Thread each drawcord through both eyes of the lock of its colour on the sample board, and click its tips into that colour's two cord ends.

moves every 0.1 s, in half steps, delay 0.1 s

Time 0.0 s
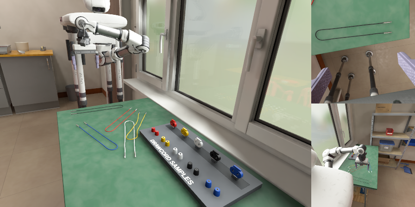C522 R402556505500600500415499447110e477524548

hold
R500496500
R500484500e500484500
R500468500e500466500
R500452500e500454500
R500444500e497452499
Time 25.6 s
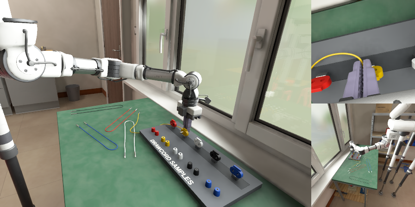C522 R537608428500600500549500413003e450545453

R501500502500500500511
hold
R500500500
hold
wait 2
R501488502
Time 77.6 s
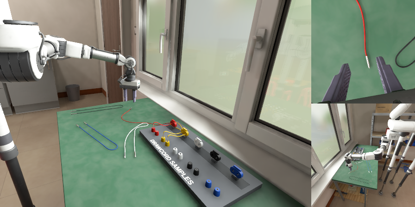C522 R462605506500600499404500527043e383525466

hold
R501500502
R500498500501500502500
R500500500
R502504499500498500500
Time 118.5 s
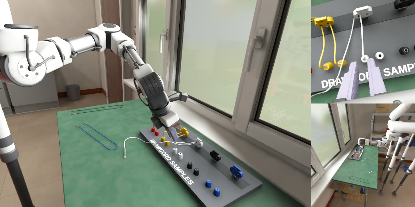C522 R519595395538590521549500413015e450511453

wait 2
R500500500
B500499500
B499495501
B498489503
B496482505
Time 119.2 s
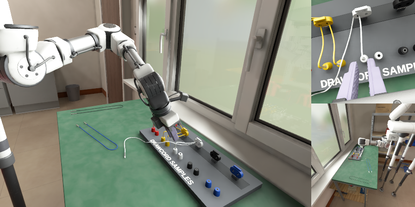C522 R519595394538590521549500413015e450511452

B495476506
B494471506
B494467507
B493464509
B492461510
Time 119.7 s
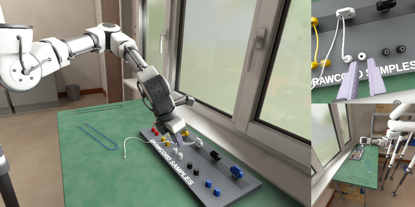C522 R523595384537590522551500414015e452511442

B492459510
B492457510
B492457510
B492457510
B492459510
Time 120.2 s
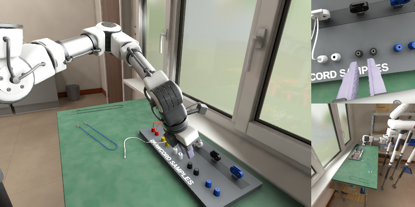C522 R529595369536590523555500416015e456511425

B492462510
B493465509
B494469507
B495473506
B496479505
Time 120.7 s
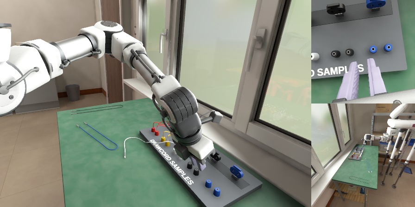C522 R535595356535590525557500418015e460511409

B497484504
B498491502
hold
hold
R493500504498498501500
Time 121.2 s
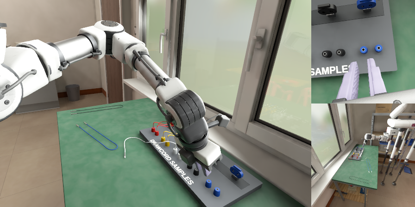C522 R537595353535590525558500419015e462511404

R468500524486484512500
R435500547475468524528
R410500566467456530500e401502536
R397500572465450531500e385502534
R392498573467446527500e378506527
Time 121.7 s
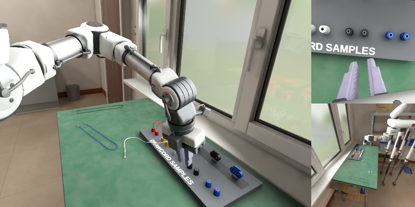C522 R522596363515598513576497435015e449512409

R392498573476446521500e375504519
R394500575486446512500e372496507
R394500572495446506500e371490496
R399506569498450504500e376494488
R408516565498454501500e390498480
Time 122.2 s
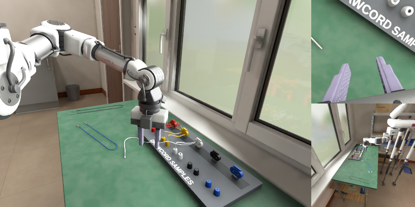C522 R494595382500600500598500479043e415512413

R420530557500460500500e411502479
R432542546501464502500
R445548537501470502500
R459548528500478500500
R477532516500488500500
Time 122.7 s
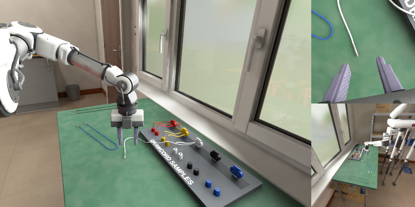C522 R475605395500600500599500512043e392514408

hold
hold
hold
R500500500500500500500
hold
R497510507
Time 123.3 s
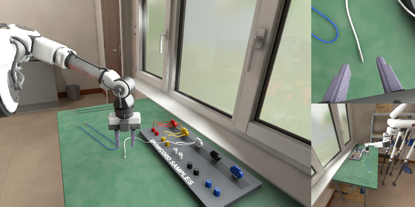C522 R473608397500600500599500516043e390516407

R495530518
R494542523500500500470
R496542522e505520504
R497534514
R499526506
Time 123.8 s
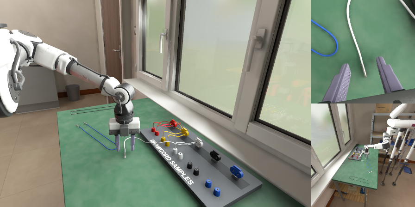C522 R472616401500600500599500516043e390521408

R498518501
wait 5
R500500500
R500500500500500500486
hold
hold
hold
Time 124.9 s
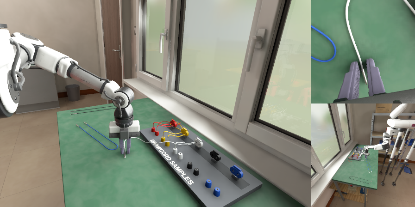C522 R472619401500600500599500516013e390523408

hold
hold
R500494500
R501470497
R501450494
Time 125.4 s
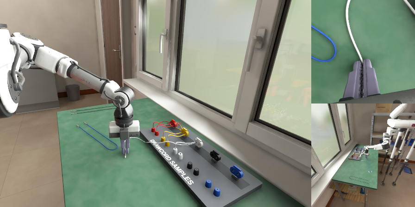C522 R472618401500600500599500516003e390523408

R501460494
hold
hold
hold
R503498498500504500500
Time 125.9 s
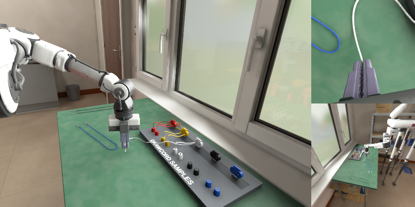C522 R472611401500600500599500516003e389519407

R520494494500522500500e527492508
R542490491500544500500
R560488486500564500500
R568486483500574500500
R573484482500578500500e577500518
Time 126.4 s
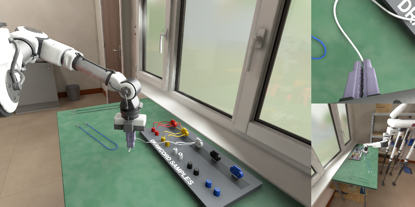C522 R480610399500600500599500487003e397518410

R576484484500578500500e578498515
R589488495500576500500e584502513
R598490509499572498500e589512510
R596496524500556500500e582518507
R590502536502536499500e579520502
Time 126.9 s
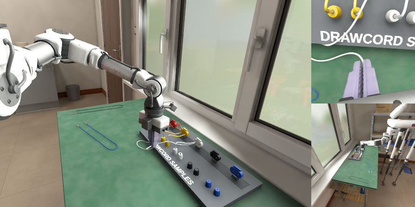C522 R505606397500600499564500423003e422520414

R591506545502524499500e578520498
R595506551502518499500e580522494
R590504550e578524490
R583502548502504499500e569518487
R584500549e573518482
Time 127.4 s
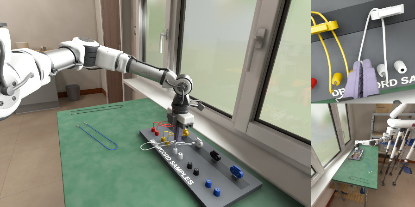C522 R526607408499600500549500413003e439525413

R591500552e590520475
R595500547e594520468
R590502533
R579502502
R563502472
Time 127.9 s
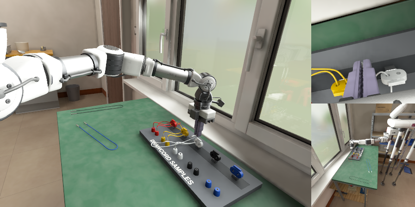C522 R550607419499600499549500413003e462530406

R533504453
R507506454e502494499
R495504472
hold
hold
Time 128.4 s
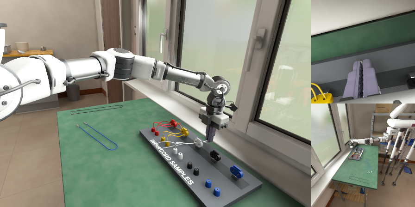C522 R557608410500600501549500413003e469531402

hold
R497500495
R493500490
R494500487
R495500489
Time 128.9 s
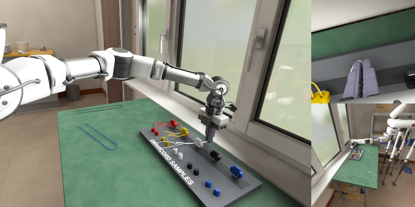C522 R557608409500600500549500413003e468531403

R490500490
R487500492
R482500491
R479500487498500501500
R479500487
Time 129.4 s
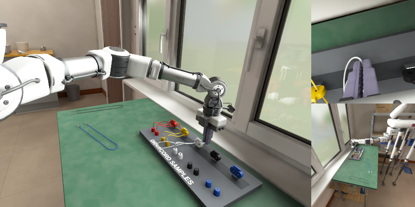C522 R553608406500600500549500413003e465530404

R480500489
R486502493e489490505
hold
hold
hold
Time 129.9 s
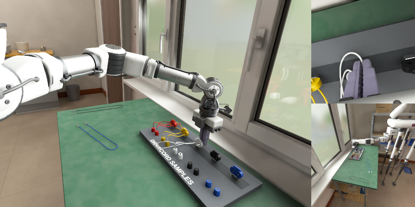C522 R550608404500600500549500413003e462529406

R500500500500500500511
hold
hold
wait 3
R503488501
R503466501
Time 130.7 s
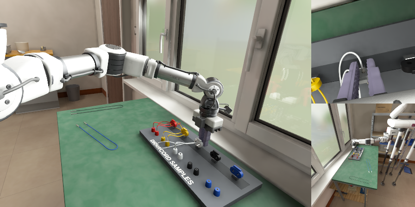C522 R550608404500600500549500413014e462529406

R495458496
R477468487
R466488482
R465504480
R475518485e483498507
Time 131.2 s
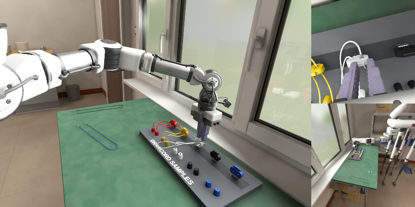C522 R546601402500600500549500413014e458525408

R488528493
R499534498
R502536499
R502528499
R500514500
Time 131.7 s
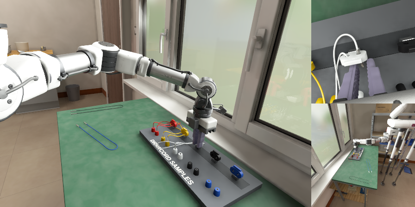C522 R543608400499600500549500413014e456528409

R501504502
hold
hold
R503502501500500500486
hold
hold
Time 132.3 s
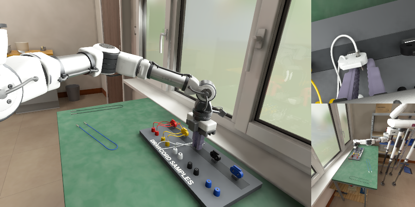C522 R543609400499600500549500413012e456529408

hold
R502500499
R495502496
R487504492
R481506486
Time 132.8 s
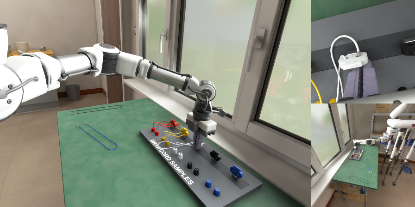C522 R543610400499600500549500413004e456529409

R480506485499500498511
R486506490e491498504
R494504495e500492500
Re502496499
hold
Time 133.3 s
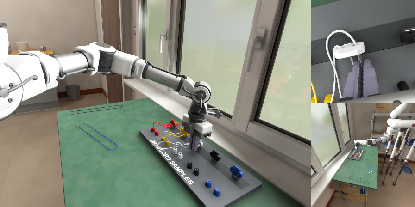C522 R539611398500600500549500413015e453528410

hold
R501500502499500503500
R502500503497500509500
R506500505491500516500
R509500506489500520500
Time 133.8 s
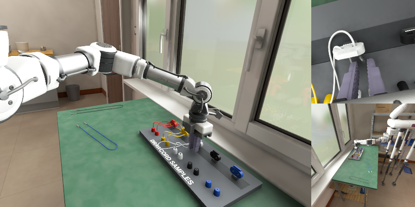C522 R539611398498600499549500413015e454528409

R509500506487500521500
R509498506490500521500
R509498506490500521500
R507500503
R503500501496500505500
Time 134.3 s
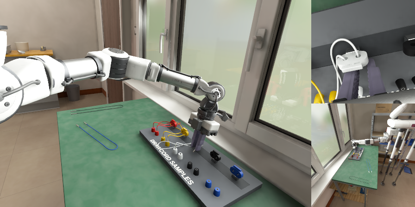C522 R542610399478597487549500413015e467533404

hold
hold
R504502502502502499485
hold
hold
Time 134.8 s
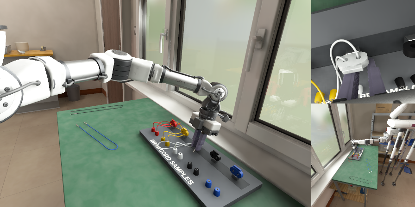C522 R541610399477596487549500413015e467533403

hold
R504500499
hold
R502500499501500497500
R490494490507500488500
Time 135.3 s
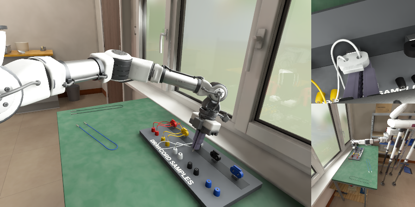C522 R541610400477596487549500413004e467533403

R474486479511500478500e435462532
R464478471517500469500
R463476474519500463500
R467476476521500459500
R468474478521500459500
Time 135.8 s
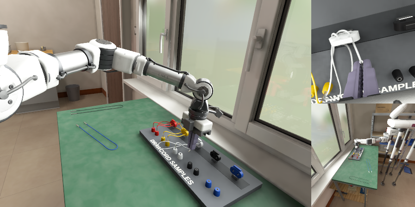C522 R535606395497600499549501413003e451524410

R468472478522500458500
R469472480522500458500
R473480482522500458500e430486507
R477488484522502458500
R486500490520502462500
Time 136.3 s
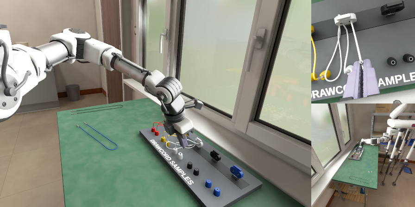C522 R527600390534592520549501413003e429517414

R495510496516500467500
R502510499511500478500
R502504499
hold
hold
